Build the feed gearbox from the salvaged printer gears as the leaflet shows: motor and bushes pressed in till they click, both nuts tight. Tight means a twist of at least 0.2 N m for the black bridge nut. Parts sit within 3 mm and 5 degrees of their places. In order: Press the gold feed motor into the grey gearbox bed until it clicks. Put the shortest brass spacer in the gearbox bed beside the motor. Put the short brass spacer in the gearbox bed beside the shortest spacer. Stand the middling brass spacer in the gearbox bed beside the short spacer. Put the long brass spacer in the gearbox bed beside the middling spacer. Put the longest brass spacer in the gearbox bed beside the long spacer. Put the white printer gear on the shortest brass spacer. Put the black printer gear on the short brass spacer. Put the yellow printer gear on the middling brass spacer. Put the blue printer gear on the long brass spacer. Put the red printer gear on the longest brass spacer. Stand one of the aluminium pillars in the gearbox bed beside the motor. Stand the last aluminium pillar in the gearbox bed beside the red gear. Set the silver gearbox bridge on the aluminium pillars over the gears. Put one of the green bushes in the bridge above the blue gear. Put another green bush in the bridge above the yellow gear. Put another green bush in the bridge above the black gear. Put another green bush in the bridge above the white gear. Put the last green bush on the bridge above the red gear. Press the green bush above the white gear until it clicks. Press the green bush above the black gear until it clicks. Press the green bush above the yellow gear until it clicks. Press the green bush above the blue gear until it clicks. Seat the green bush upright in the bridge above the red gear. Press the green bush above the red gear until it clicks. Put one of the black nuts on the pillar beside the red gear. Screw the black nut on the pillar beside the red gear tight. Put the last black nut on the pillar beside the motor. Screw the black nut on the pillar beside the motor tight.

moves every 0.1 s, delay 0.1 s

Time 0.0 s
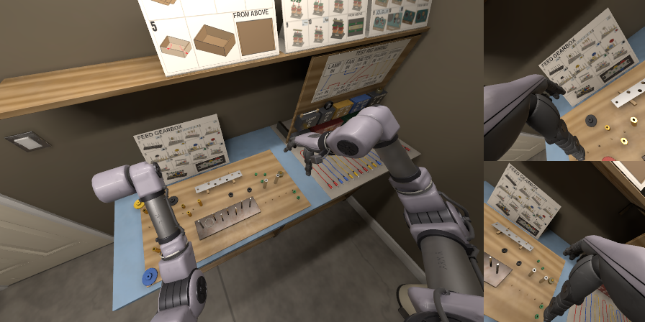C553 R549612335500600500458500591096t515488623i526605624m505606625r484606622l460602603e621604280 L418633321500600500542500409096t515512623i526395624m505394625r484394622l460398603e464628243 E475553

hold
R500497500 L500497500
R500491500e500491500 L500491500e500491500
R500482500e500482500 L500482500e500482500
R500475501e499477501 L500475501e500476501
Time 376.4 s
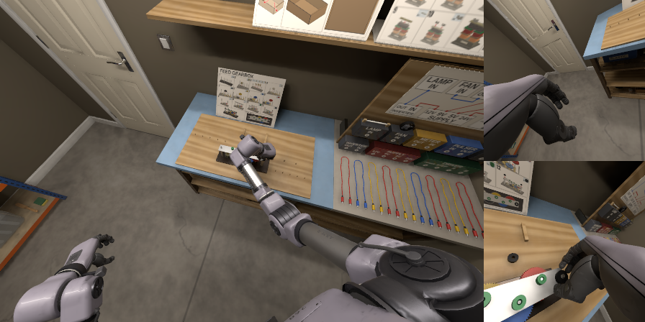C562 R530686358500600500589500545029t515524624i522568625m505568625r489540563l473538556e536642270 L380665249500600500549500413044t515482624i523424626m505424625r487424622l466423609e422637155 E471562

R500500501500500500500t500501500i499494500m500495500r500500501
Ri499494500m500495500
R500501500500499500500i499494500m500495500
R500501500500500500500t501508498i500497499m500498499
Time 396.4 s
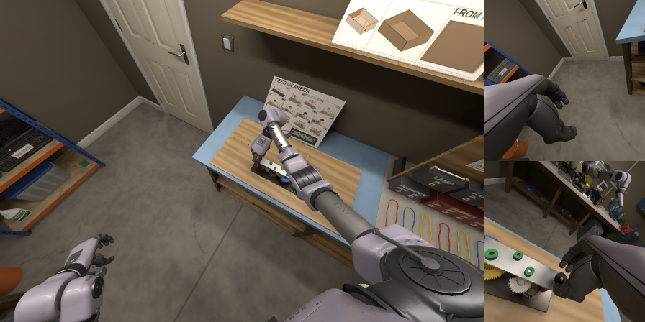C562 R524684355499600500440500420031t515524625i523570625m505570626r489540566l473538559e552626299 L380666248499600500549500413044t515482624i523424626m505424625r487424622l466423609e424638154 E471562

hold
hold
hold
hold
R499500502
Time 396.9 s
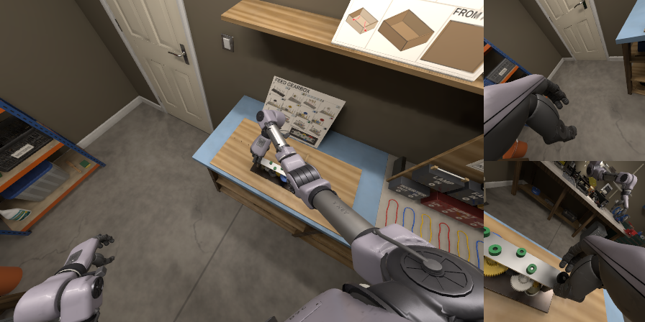C562 R524686355500600500442500419031t515524625i523570625m505570626r489540566l473538559e551626300 L381666248500600500549500413044t515482624i523424626m505424625r487424622l466423609e424638154 E471562

R499500503
hold
hold
hold
R500500501500501500500t500504500i500497500m500496500
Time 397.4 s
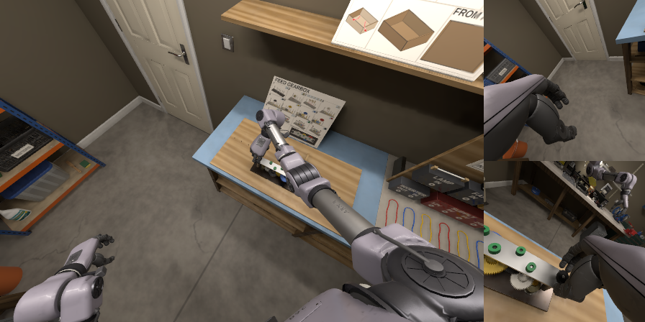C562 R524686355500600500442500419031t515524625i523570625m505570626r489540566l473538559e550624301 L381666248500600500549500413044t515482624i523424626m505424625r487424622l466423609e424638154 E471562

Rt500505500i500496500m500494500
R500500500t500505500i500496500
R500500500500499500500t500505500i500496500m500494500
Rt499500500i500496500
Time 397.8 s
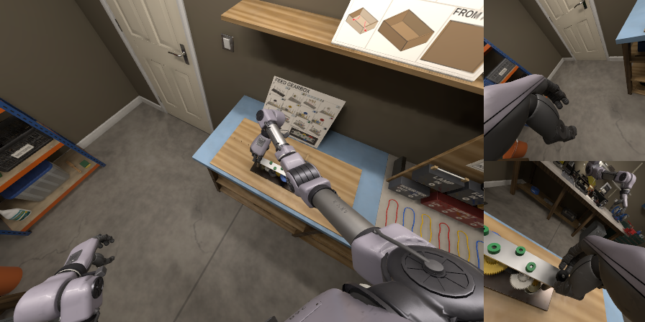C562 R524686355500600500441500419022t515528625i522566625m505565626r489540566l473538559e550624301 L381666248500600500549500413044t515482624i523424626m505424625r487424622l466423609e424638154 E471562

R499500500500503500500i500496500m500499499
R500500500500522500500t500505499i500499500m500497499
R500500500500542500500t501513497i500498499m500494498r500501498l500500499
R501501499500554500500t502518495i500494498m500492497r500500497l500500497
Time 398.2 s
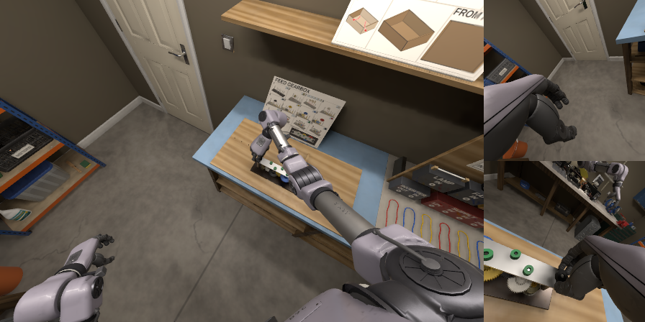C562 R524686356500600500427501431020t514528625i522564626m505563626r489540566l473538559e553627299 L381666248500600500549500413044t515482624i523424626m505424625r487424622l466423609e424638154 E471562

R500501499500557501500t503518494i499492497m500490495
R499501499500556501500m500489495r500500497
R499501499500556501500t503517495i499492498r500500497l500500498
R499500500500556501500l500500498
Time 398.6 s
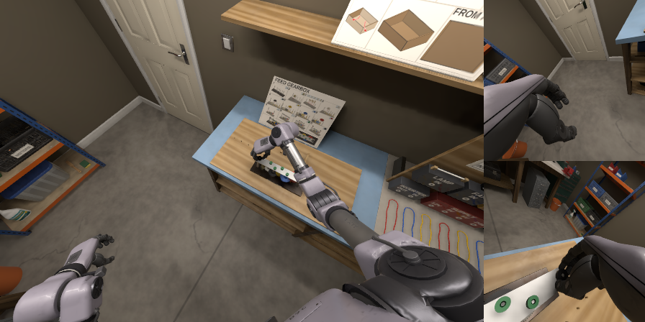C562 R524686356501600500400501503018t515530624i522564625m505563625r489540562l473538556e570640284 L381666248500600500549500413044t515482624i523424626m505424625r487424622l466423609e423637154 E471562

R499500500501557501500r500500497l500500498
R499500500501556501500l500501498
R499500501501556501500
R499500501500556500500m500491497r500501498l500501498
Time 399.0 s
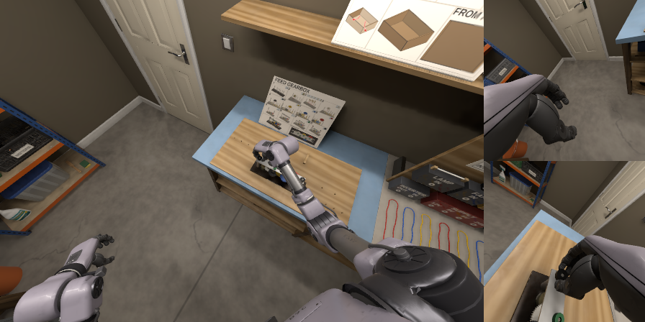C562 R524686356500600499433500574017t515530624i522564625m505562625r489540559l473538554e570649266 L381666248500600500549500413044t515482624i523424626m505424625r487424622l466423609e424637154 E471562

R499500501500556499500
R500500501501556499500
R500500501501556499500r500501499l500501499
R500500502500556499500
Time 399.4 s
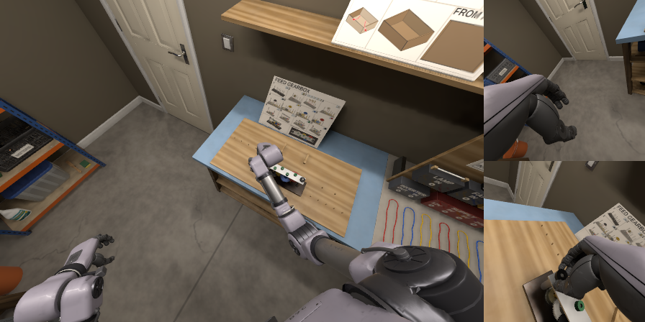C562 R524686356499600499506501600017t516530625i522563625m505561625r488541557l473539552e554651257 L381666248500600500549500413044t515482624i523424626m505424625r487424622l466423609e424638154 E471562

R500500502500555499500
R500500502500556498500
R500500502500557498500
R501500501500556499500
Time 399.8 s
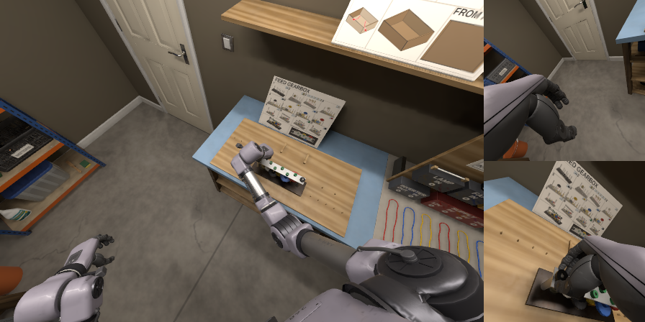C562 R524686356499600500575501566017t515529625i522562625m505560625r488542556l472540551e538646262 L381666248499600500549500413044t515482624i523424626m505424625r487424622l466423609e424638154 E471562

R501500501500556499500
R501500501499556499500
R502500501499553499500
R502499501499535499500
